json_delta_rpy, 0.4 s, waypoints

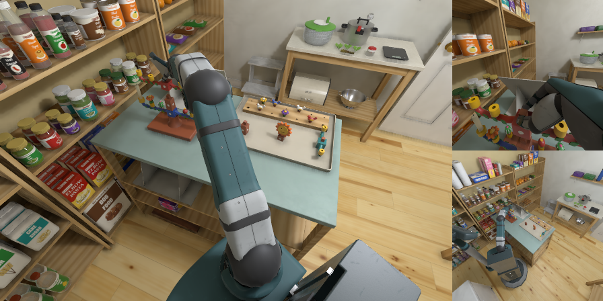R 822 -225 295, 62 32 -72, 48 -88 2, 5, tips 15 32 124, 16 59 125, 7 45 63. Base. Head -40 49. Camera 1 123 776, 50 -43 -75, -64 -76 0

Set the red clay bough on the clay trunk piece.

{"arm": {"position": {"x": 3.9, "y": 5.0, "z": -18.5}, "rotation": {"roll": 0.1, "pitch": -0.7, "yaw": 0.2}, "grip": 0.00, "thumb": {"thumb_x": 1.2, "thumb_y": 6.7, "thumb_z": -1.9}, "index": {"index_x": 1.0, "index_y": -6.4, "index_z": -1.3}, "middle": {"middle_x": 0.0, "middle_y": 0.1, "middle_z": 0.0}}}
